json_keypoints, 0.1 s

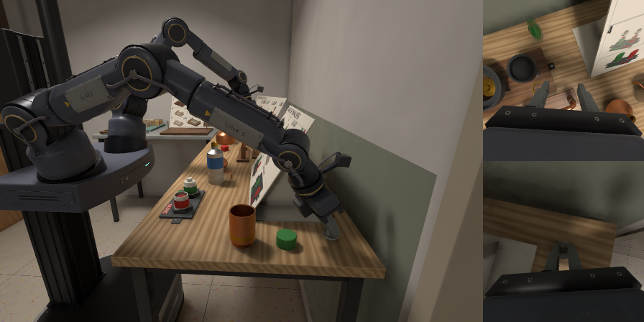R 758 -262 24, 48 15 -87, 30 -95 0, 15. L 576 323 159, 37 -18 -91, -42 -91 0, 53. Base. Camera 581 -746 337, -6 95 -30, 100 6 0
{"right": {"points": [700.3, -280.0, 127.6, 752.5, -245.7, 23.6, 762.8, -278.6, 23.7]}, "left": {"points": [531.4, 343.6, 268.4, 560.1, 289.4, 159.0, 590.9, 355.6, 158.6]}, "base": [0.0, 0.0, 0.000]}

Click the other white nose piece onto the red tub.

{"right": {"points": [698.8, -280.5, 130.1, 753.1, -253.0, 26.1, 759.2, -272.4, 26.1]}, "left": {"points": [531.4, 343.4, 268.4, 560.1, 289.3, 159.0, 590.9, 355.5, 158.7]}, "base": [0.1, -0.1, 0.000]}
